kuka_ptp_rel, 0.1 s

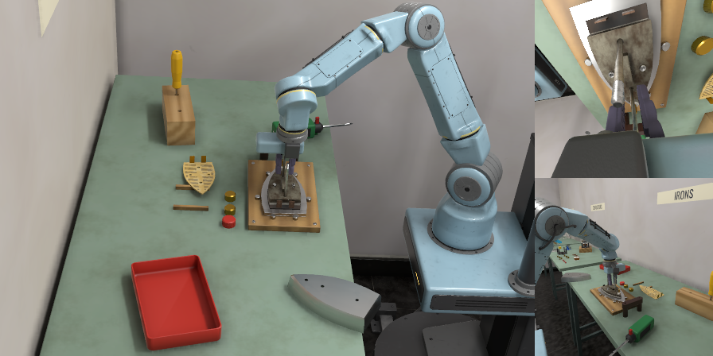R joints 27 25 51 102 -47 76 -80, 516 72 86, 0 -6 -100, 100 2 0, 17. Torso joints 374. Base. Camera 661 1702 1165, -5 -83 -56, -100 2 6

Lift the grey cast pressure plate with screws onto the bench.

PTP_REL {A1 -0.21, A2 0.41, A3 -0.26, A4 0.64, A5 -0.09, A6 -1.09, A7 0.83}
